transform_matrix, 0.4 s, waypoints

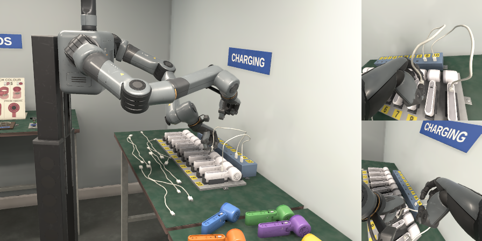R 627 -71 290, -12 26 -96, 53 83 15, 6, tips 17 31 108, 25 63 109, 6 44 74, -13 41 66. L 590 -32 129, 23 -19 -95, -59 -81 2, 0, tips 16 -35 107, 24 -52 109, 6 -44 67, -13 -40 59. Base. Camera 438 -1431 627, 1 97 -25, 100 1 5
right matrix: -0.837 0.533 -0.125 0.627 0.492 0.832 0.258 -0.071 0.241 0.155 -0.958 0.290; gripper: 0.006; thumb: 0.017 0.031 0.108; index: 0.025 0.063 0.109; middle: 0.006 0.044 0.074; ring: -0.013 0.041 0.066
left matrix: 0.772 -0.592 0.232 0.590 -0.560 -0.806 -0.190 -0.032 0.299 0.017 -0.954 0.129; gripper: 0.000; thumb: 0.016 -0.035 0.107; index: 0.024 -0.052 0.109; middle: 0.006 -0.044 0.067; ring: -0.013 -0.040 0.059
base: 0.000 0.000 0.000

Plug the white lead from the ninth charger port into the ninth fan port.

right matrix: -0.837 0.533 -0.124 0.622 0.491 0.832 0.259 -0.102 0.241 0.156 -0.958 0.319; thumb: 0.017 0.030 0.108; middle: 0.006 0.044 0.075; ring: -0.013 0.041 0.067
left matrix: 0.594 -0.764 0.253 0.606 -0.688 -0.645 -0.333 -0.034 0.418 0.024 -0.908 0.104; thumb: 0.020 -0.048 0.101; index: 0.023 -0.040 0.101; middle: 0.006 -0.044 0.064; ring: -0.013 -0.041 0.058
